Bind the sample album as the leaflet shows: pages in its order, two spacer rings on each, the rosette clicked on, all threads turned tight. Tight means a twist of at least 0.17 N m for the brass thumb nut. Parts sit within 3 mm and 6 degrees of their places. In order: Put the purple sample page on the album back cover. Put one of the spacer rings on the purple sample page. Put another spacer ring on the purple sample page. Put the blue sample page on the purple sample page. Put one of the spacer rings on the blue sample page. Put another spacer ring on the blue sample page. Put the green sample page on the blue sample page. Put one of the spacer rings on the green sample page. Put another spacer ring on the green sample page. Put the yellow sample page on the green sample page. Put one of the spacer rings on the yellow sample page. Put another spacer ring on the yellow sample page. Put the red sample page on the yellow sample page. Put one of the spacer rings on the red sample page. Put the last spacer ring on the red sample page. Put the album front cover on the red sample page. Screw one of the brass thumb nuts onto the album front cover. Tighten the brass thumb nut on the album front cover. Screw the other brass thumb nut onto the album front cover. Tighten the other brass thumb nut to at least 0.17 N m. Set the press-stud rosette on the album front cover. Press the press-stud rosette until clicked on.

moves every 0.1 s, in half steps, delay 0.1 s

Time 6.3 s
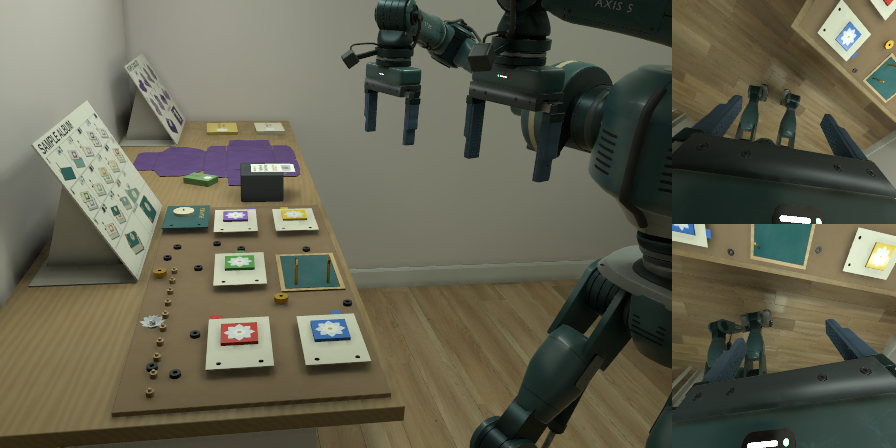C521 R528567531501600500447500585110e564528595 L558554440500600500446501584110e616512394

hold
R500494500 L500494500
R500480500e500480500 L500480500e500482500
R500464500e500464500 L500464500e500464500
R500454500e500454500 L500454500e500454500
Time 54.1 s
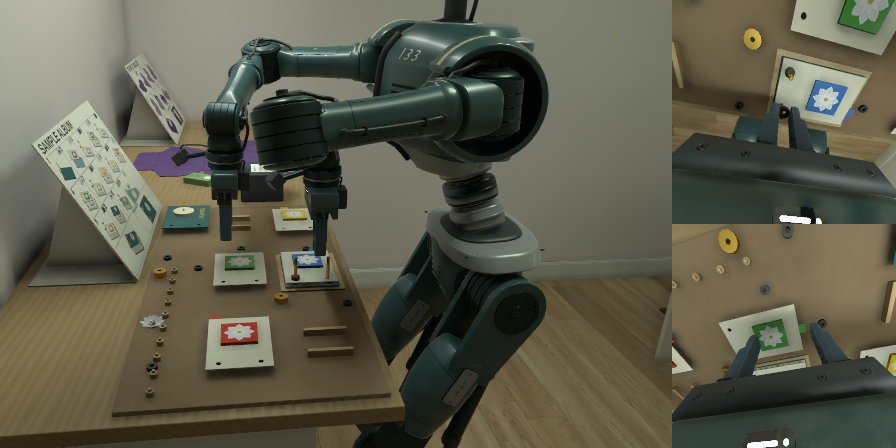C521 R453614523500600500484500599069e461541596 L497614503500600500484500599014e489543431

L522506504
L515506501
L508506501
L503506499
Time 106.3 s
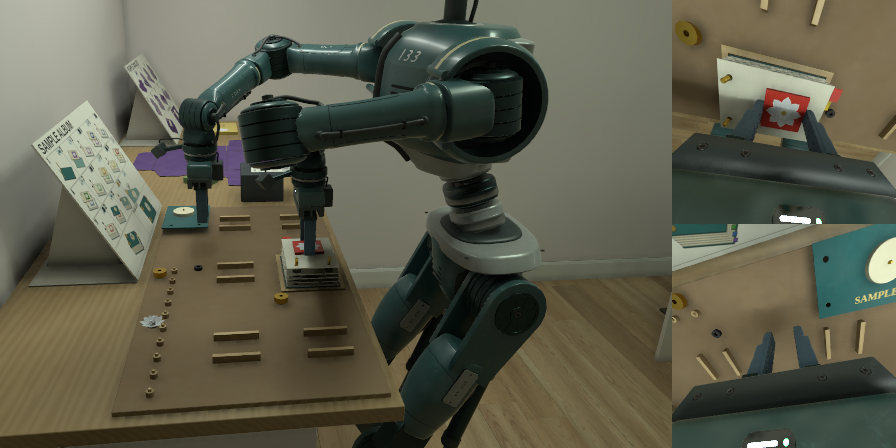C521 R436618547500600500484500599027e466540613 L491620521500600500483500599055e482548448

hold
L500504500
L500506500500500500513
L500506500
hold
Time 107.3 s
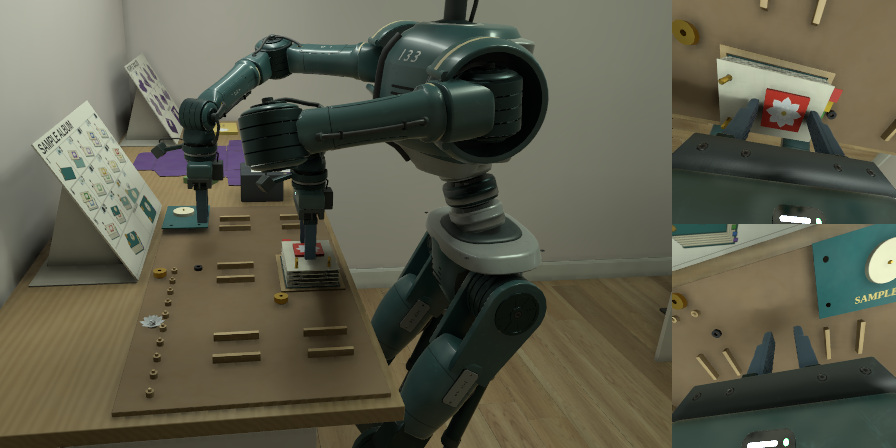C521 R436618547500600500484500599027e466540613 L491621521500600500483500599068e482549448

L486464455500488500500e512468449
R501502496 L478476426500482500500e525472424
R502502482 L472488405500480500500e539482408
R503506461 L471498398500480500500e549488405
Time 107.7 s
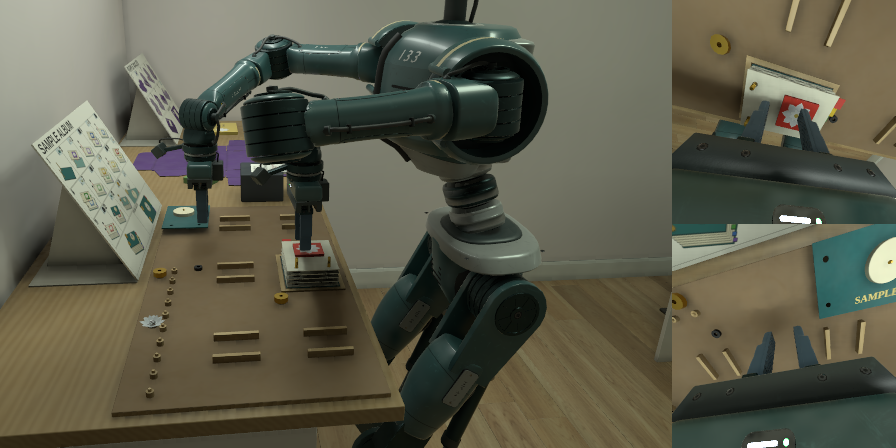C521 R436618547500600500484500599027e466540612 L487615509500600500472500596040e488543433

R506508436 L471504398500480500500e555492411
R510512419 L469506397500480500500e560490415
R512514409 L471506398500480500500
R513520411 L471506398498480499500
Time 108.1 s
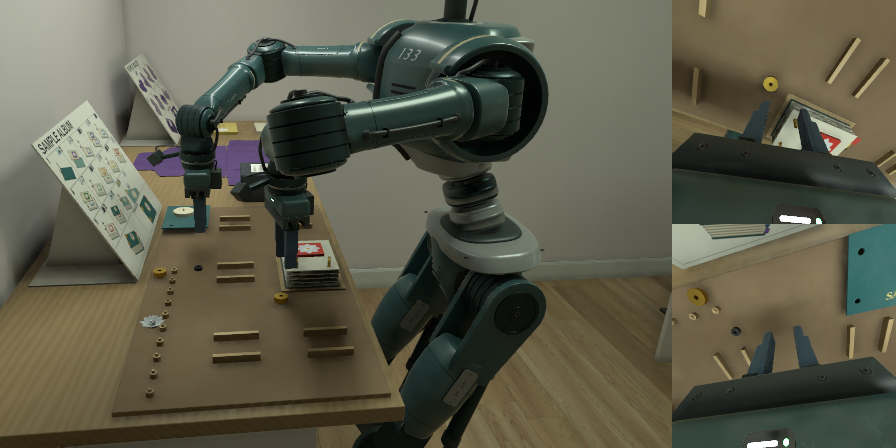C521 R438620533500600500484500599027e462543598 L481616487500600501459499591040e500541415

R509524420 L469506397498480499500
R509532433 L469508397500480500500
R505534457 L471506403500480500500
R500528481499500502500 L475506410498480499500e548492468
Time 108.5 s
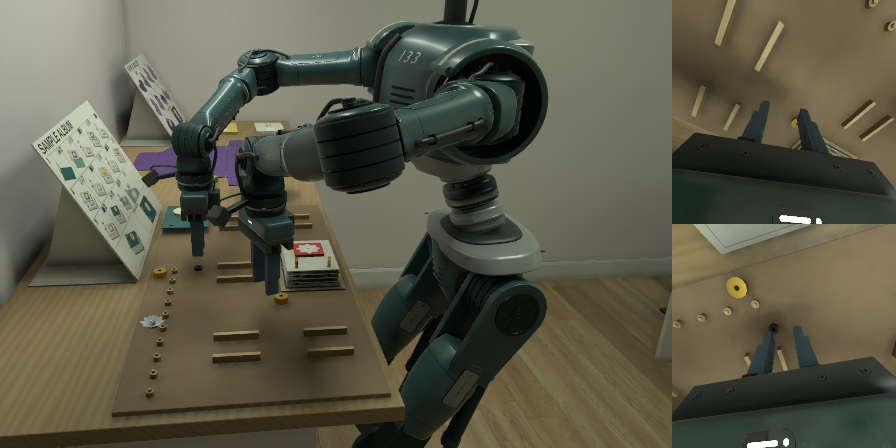C521 R440625518501600501484500599027e460547587 L476617468500600501447500585040e511541405

R499518496 L480504431497484501500
L485502454499488502500
L491502478
hold
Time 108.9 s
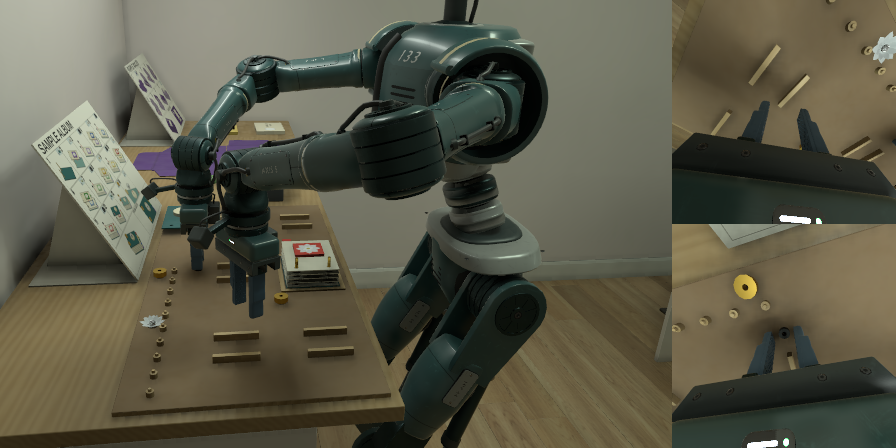C521 R440629515500600500484500599027e460549584 L471617453500600500437500578040e519540400

L500500500
hold
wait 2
R500504500
R499510502
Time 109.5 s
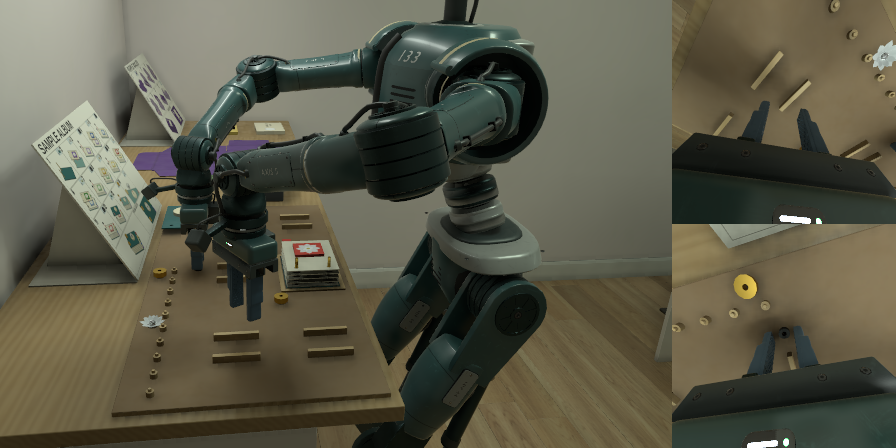C521 R440629515500600500484500599027e460549584 L471618452500600500437500577040e520540400

R500512500
R500508500500500500484
R500504500
hold
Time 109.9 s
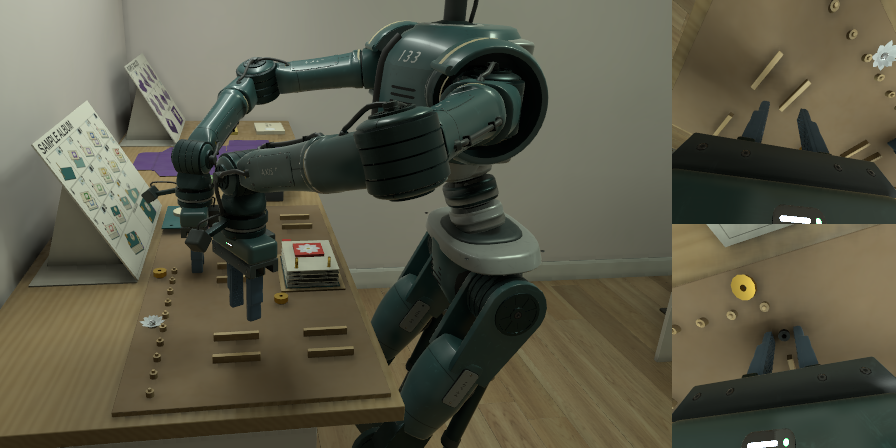C521 R440631515500600500484500599025e460550584 L471618452500600500437500577040e520540400

hold
hold
hold
R504480499500500500496
R515462495
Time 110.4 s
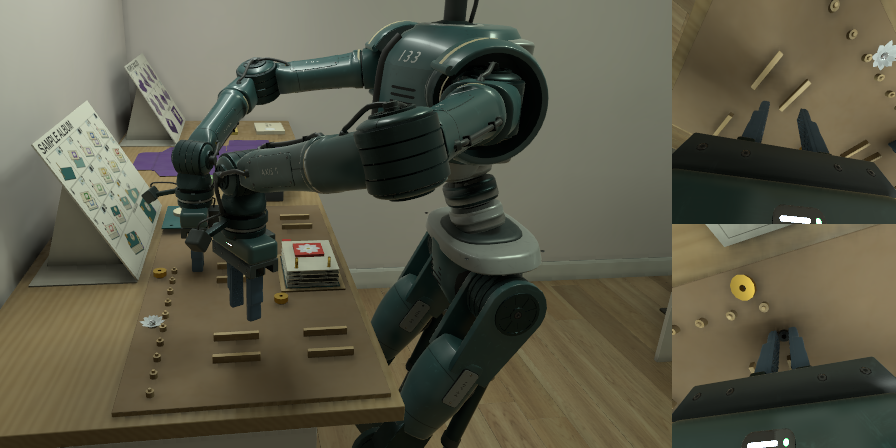C521 R440631516500600500484500599015e460550584 L471618452500600500437500577040e520540400

R541452485
R570454476
R589462470
R597470467
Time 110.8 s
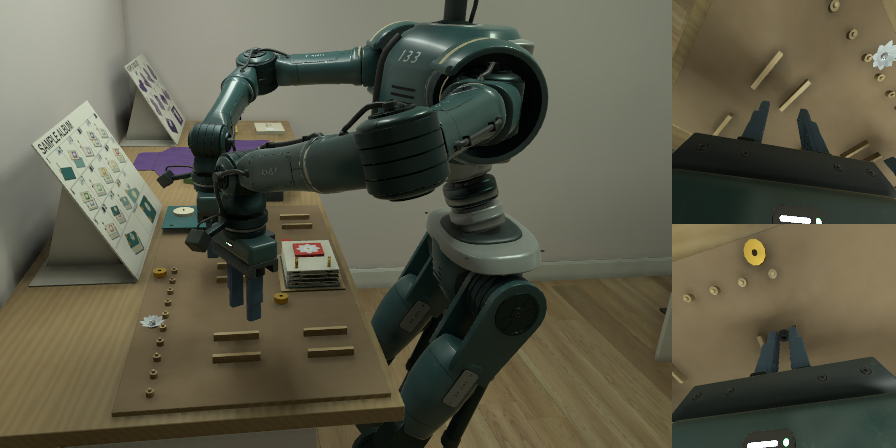C521 R451621512499600500484500599015e460545585 L471618452500600500437500577040e520540400

R599476467
R598476469
R594480470
R587484470e502492458
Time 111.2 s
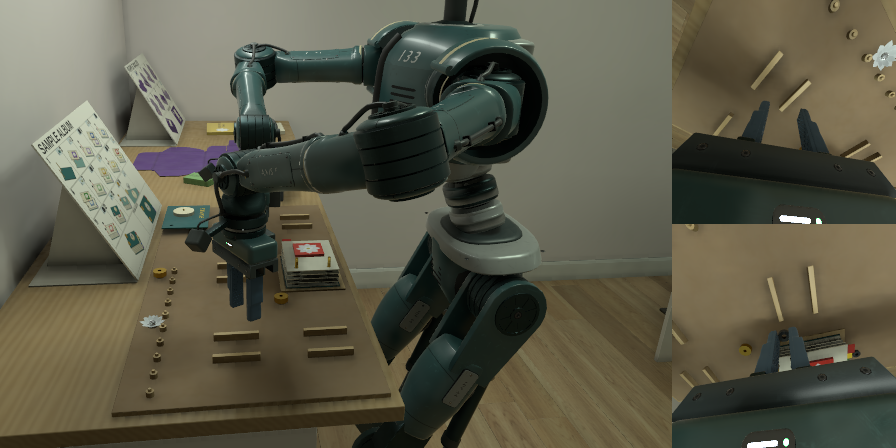C521 R471615506499600500484500599015e459542579 L471618452500600500437500577040e520540400

R568494477e502494465
R543502486
R521504495
hold
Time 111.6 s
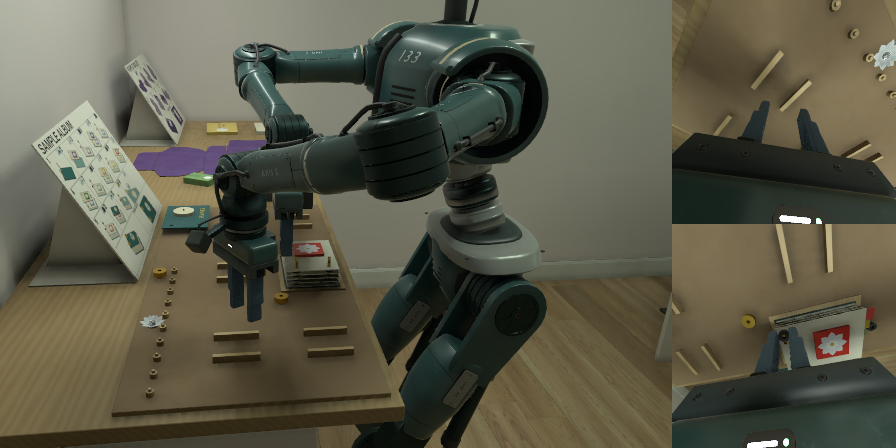C521 R484614502499600500484500599015e460542572 L471618452500600500437500577040e520540400

hold
hold
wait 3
R510504501
R523508502
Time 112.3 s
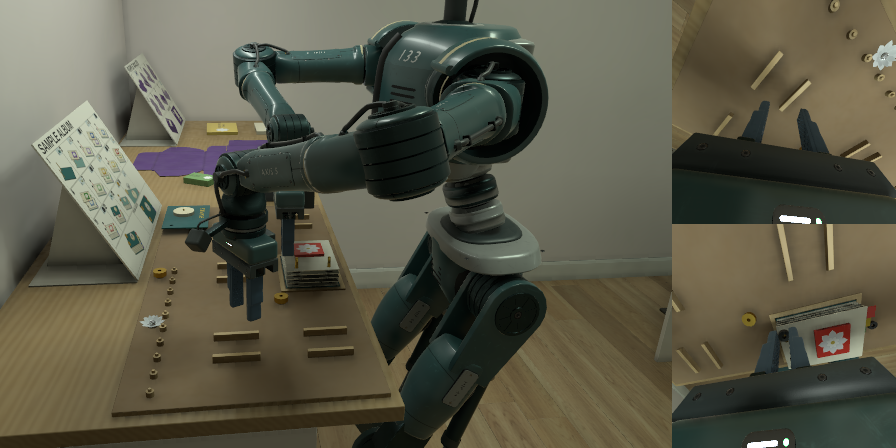C521 R484614502499600500484500599015e460542571 L471618452500600500437500577040e520540400

R523508502
R514506503
R506506502
R502506501
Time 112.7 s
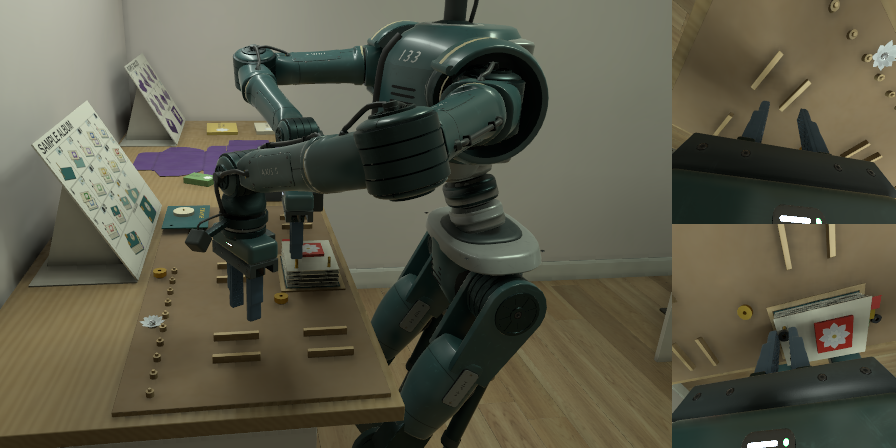C521 R488616503499600500484500599015e460542570 L471618452500600500437500577040e520540400

R501508498
R501508498
R500504500
hold
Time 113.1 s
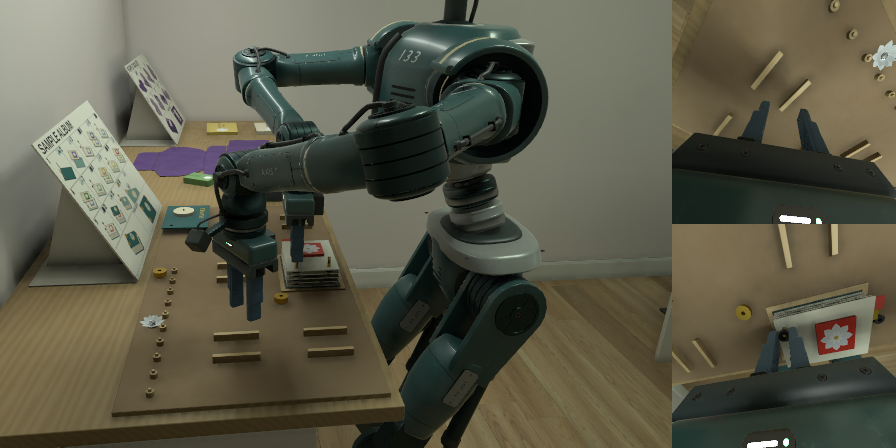C521 R488617502500600500484500599015e460544570 L471618452500600500437500577040e520540400

hold
hold
R500512500
R500522500
R500522500
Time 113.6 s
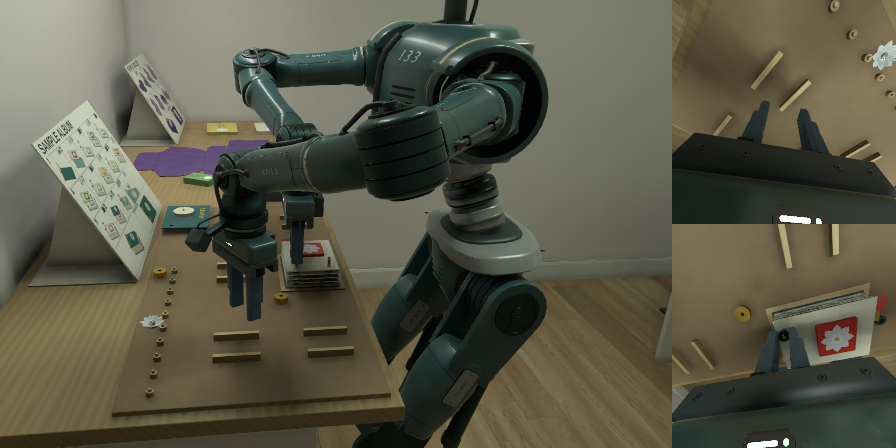C521 R488619502500600500484500599015e460544570 L471618452500600500437500577040e520540400

R500514500500500500513
R500508500
R500502500
hold
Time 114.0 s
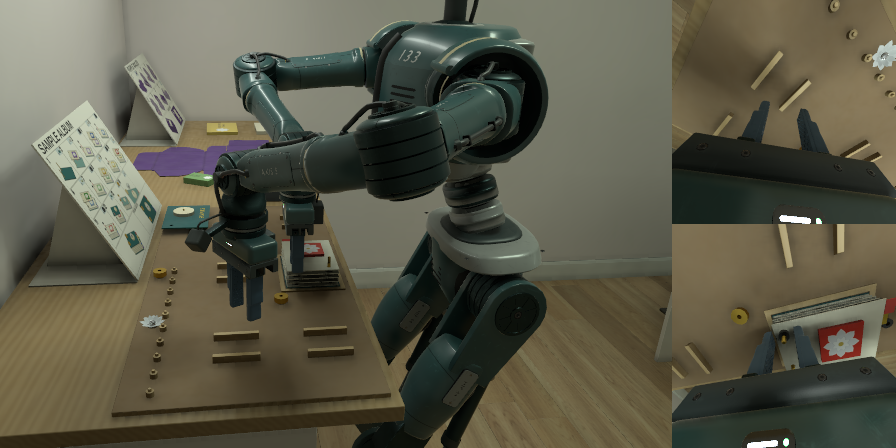C521 R488622502500600500484500599028e461546570 L471618452500600500437500577040e520540400

hold
hold
R499480502500502500500
R500462506500508500500
R501458526500538500500
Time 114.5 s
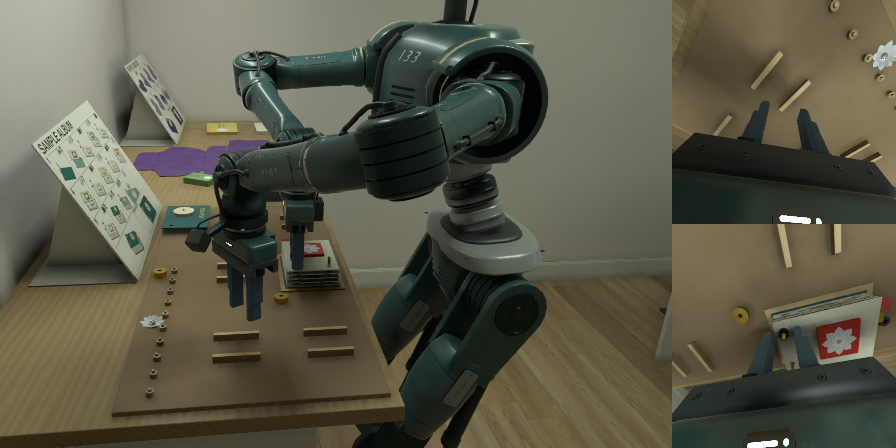C521 R488619503500600500485500599028e460545570 L471618452500600500437500577040e520540400

R505466553501568498500
R504482578500584500500
R505496593500586500500
R507506598500588500500
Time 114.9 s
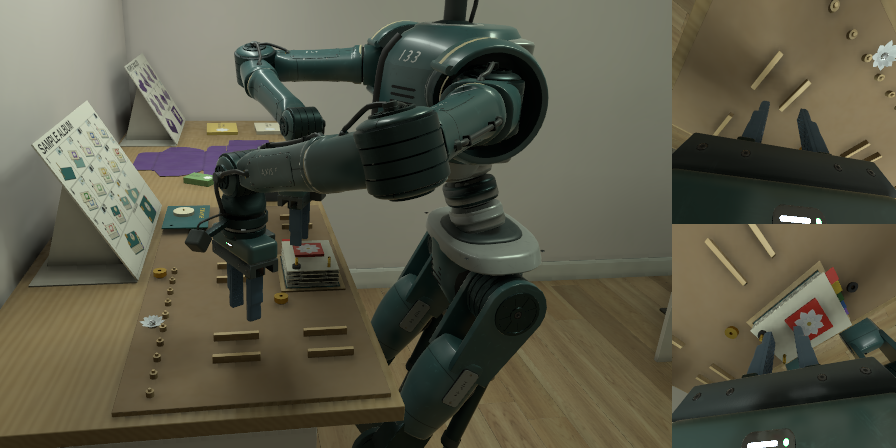C521 R489613515499600500533500594028e459542580 L471618452500600500437500577040e520540400

R507512600500588500500
R505522598500586500500
R504532591501586498500e530518594
R504546567501582498500
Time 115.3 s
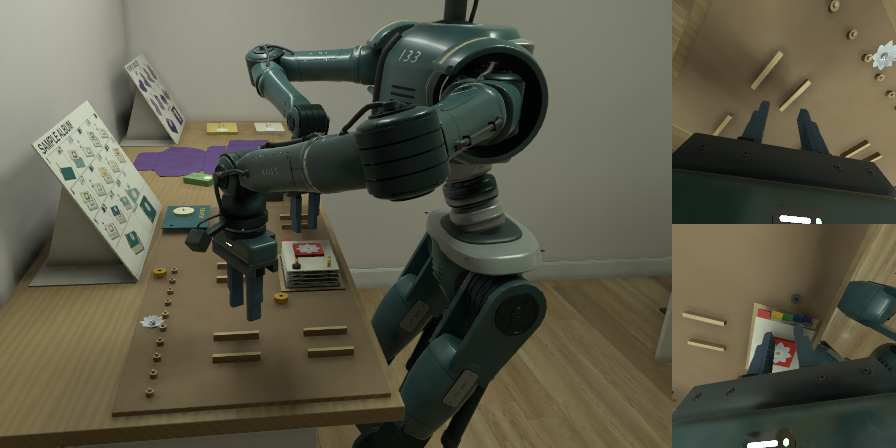C521 R490616536500600500583501556028e463545602 L471618452500600500437500577040e520540400

R502556541500574500500
R501552520500546500500
R500540506
R498520499
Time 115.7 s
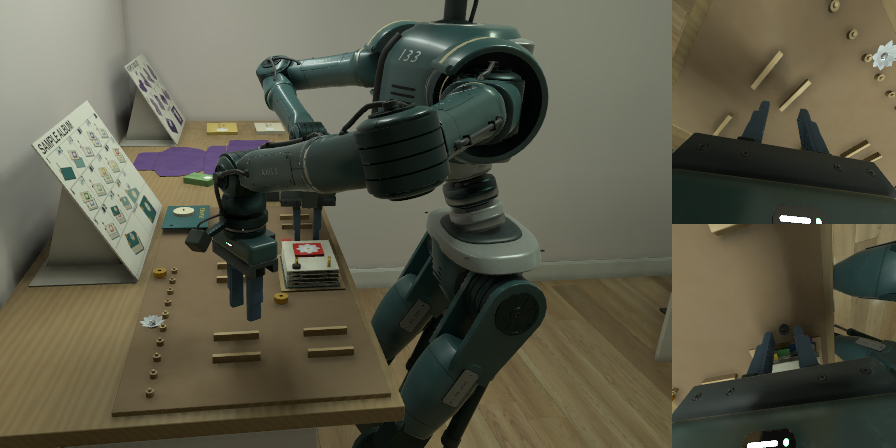C521 R491628544500600500599500516028e468553613 L471618452500600500437500577040e520540400

R501506498
hold
R500500500
hold
hold
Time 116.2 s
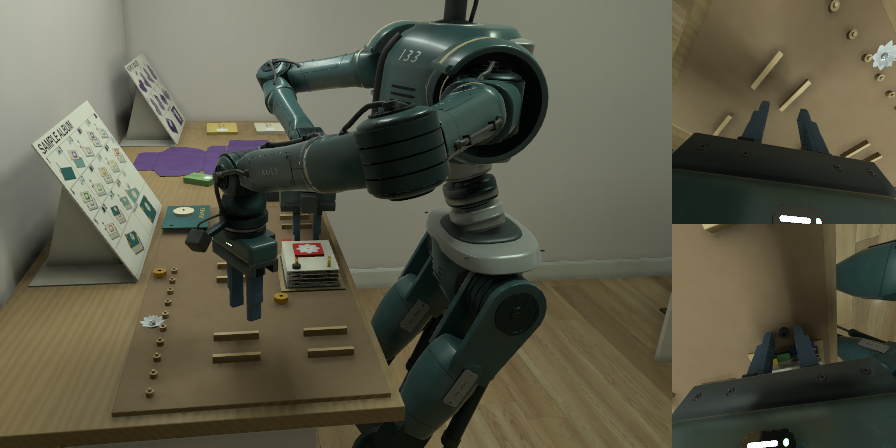C521 R491628543500600500599500516028e468553613 L471618452500600500437500577040e520540400

R500506500
R502510501
R502510501
R500508500502500501483
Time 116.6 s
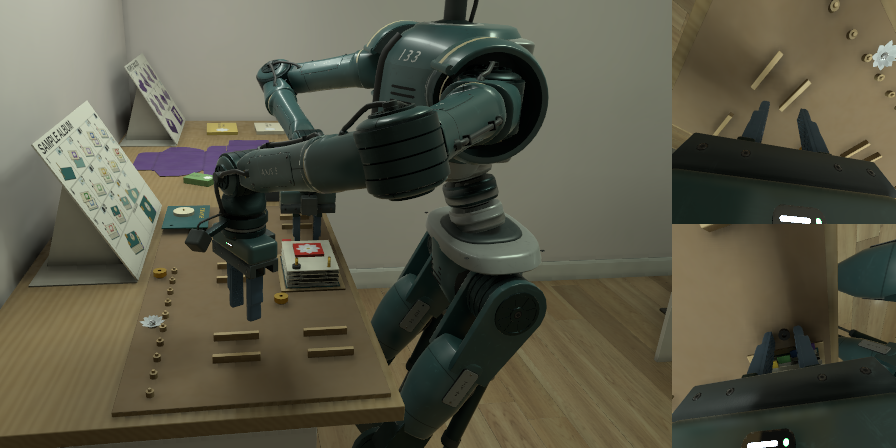C521 R491630544500600500599500516028e468554613 L471618452500600500437500577040e520540400

hold
R500502500500500500500
hold
hold
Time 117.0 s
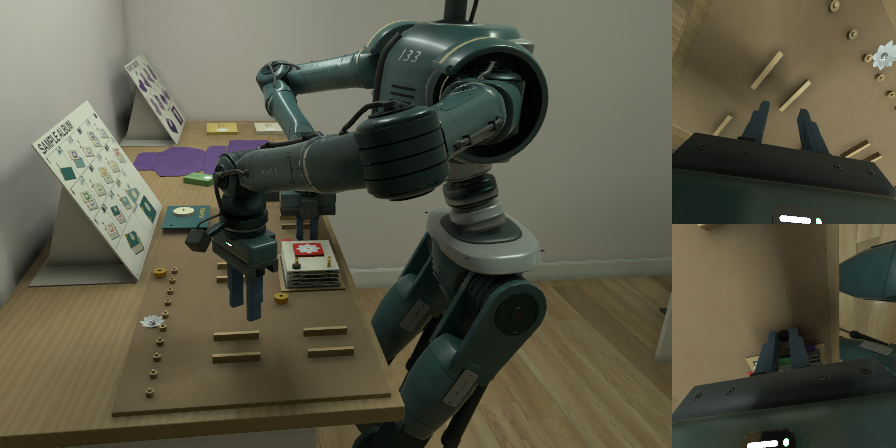C521 R491630543500600500599500516015e468555612 L471618452500600500437500577040e520540400

hold
R500476500
R501452496500494500500
R505442480500464500500
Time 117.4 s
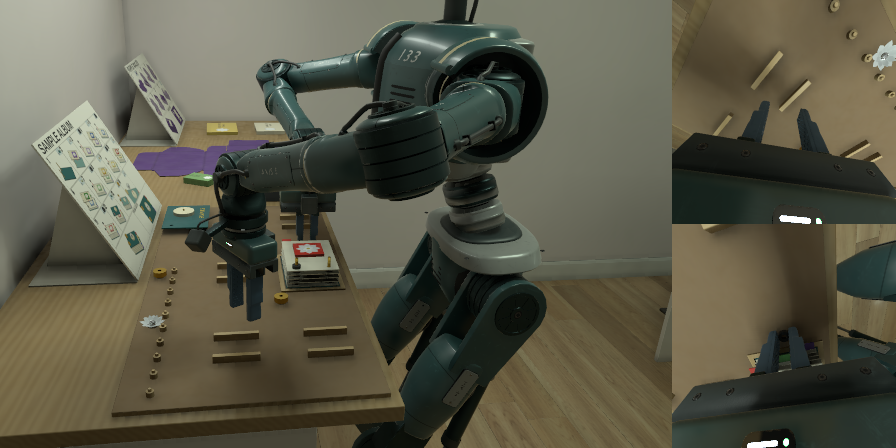C521 R491626543500600500598500518015e468552613 L471618452500600500437500577040e520540400

R508444460500432500500
R514456433500412500500e466462418
R517472411500406500500e466468388 L500500500
R519482400500404500500e475482379
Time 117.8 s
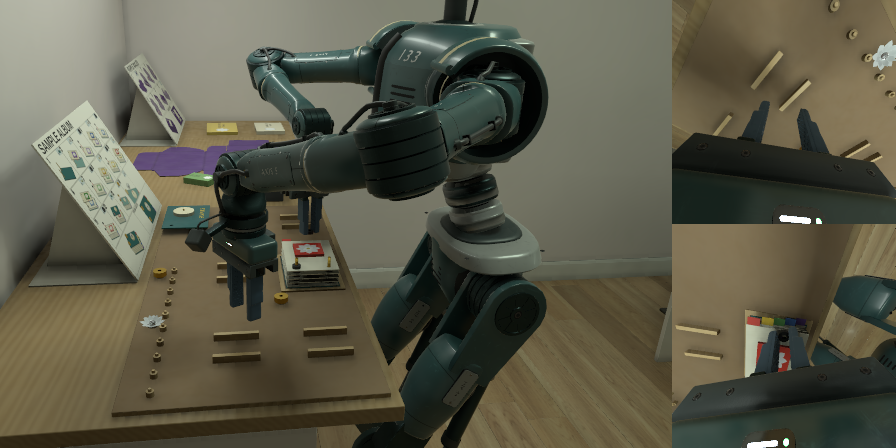C521 R493617533500600500578500563015e463546603 L471618452500600500437500577040e520540400

R521484399500404500500e487488383
R521486401500404500500e495486390
R520490409500406500500
R514498431498422499500
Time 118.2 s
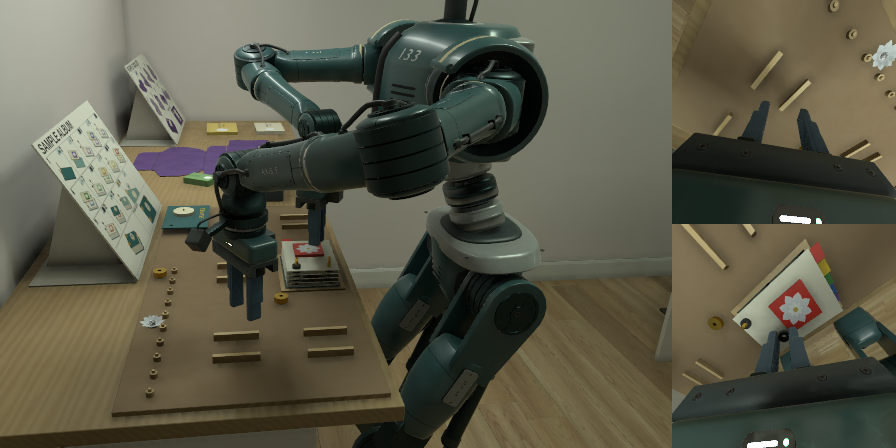C521 R497614512500600501519499598015e460542578 L471618452500600500437500577040e520540400

R509504457498444499500
R505504480500470500500
R500502494500490500500
hold
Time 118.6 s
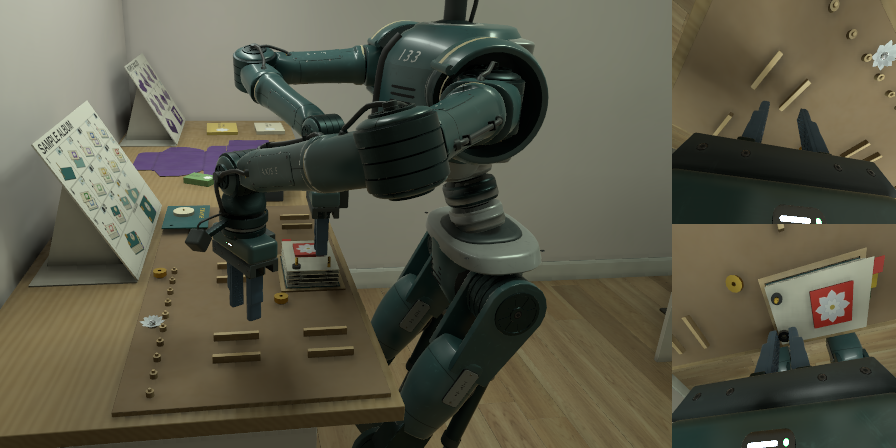C521 R499614504500600500484500599015e461542567 L471618452500600500437500577040e520540400

hold
hold
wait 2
R511504504
R523506506
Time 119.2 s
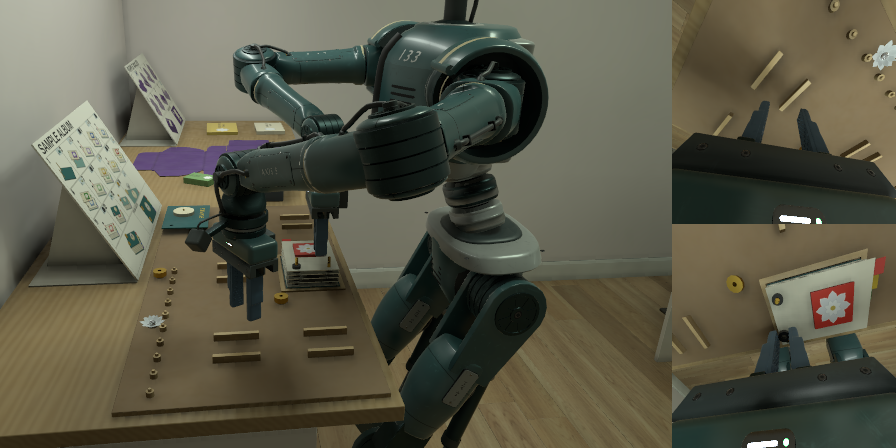C521 R499614504500600500484500599015e461542567 L471618452500600500437500577040e520540400

R524506504
R514504503
R506506502
R502506501
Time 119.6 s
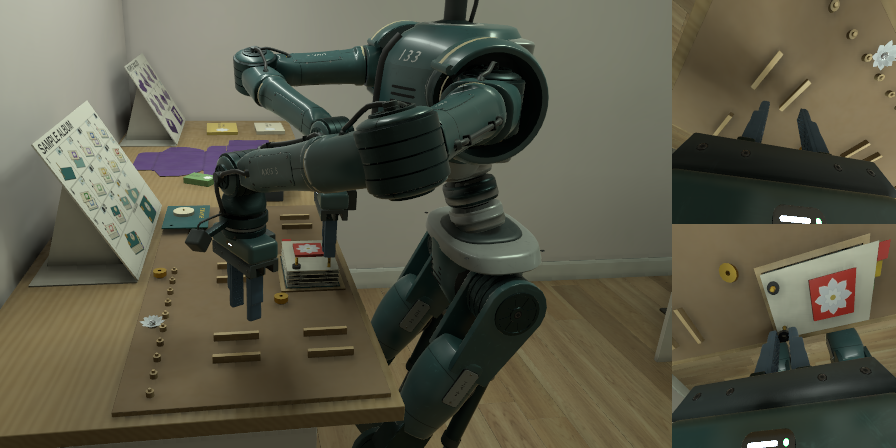C521 R503616505500600500484500599015e461543566 L471618452500600500437500577040e520540400

R500508500
R500508500
hold
hold
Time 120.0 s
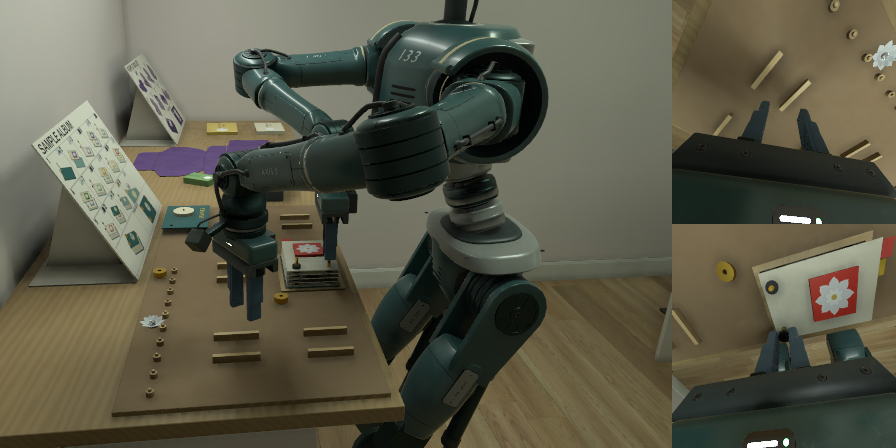C521 R503617505500600500484500599015e461544565 L471618452500600500437500577040e520540400

hold
R500512500
R500522500
R501522498
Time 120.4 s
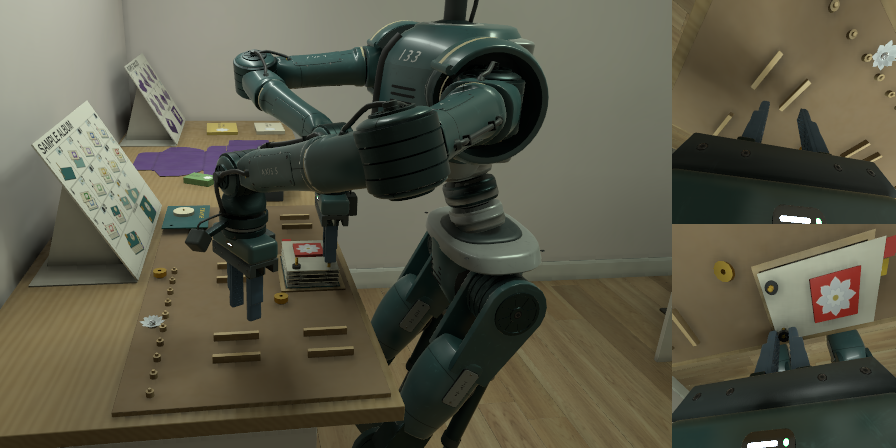C521 R503619505500600500484500599015e461544565 L471618452500600500437500577040e520540400

R501514498500500500513
hold
hold
hold
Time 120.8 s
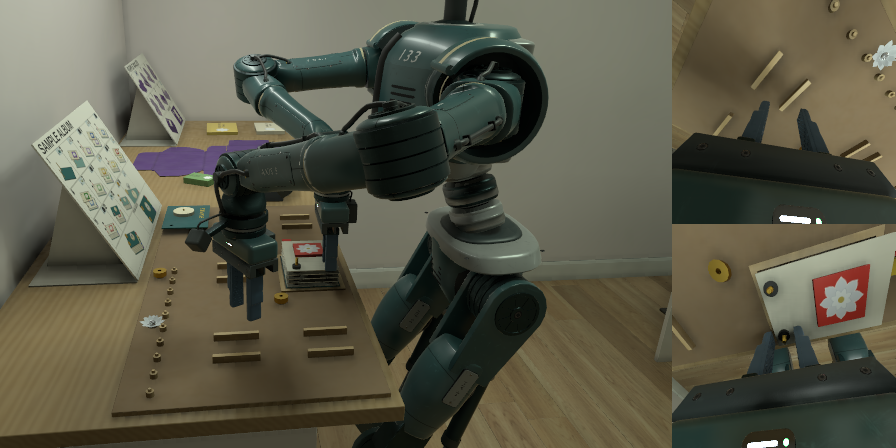C521 R503621505500600500484500599028e461546565 L471618452500600500437500577040e520540400

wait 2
R500476500500500500534
R497452503
R485440514
R468446529
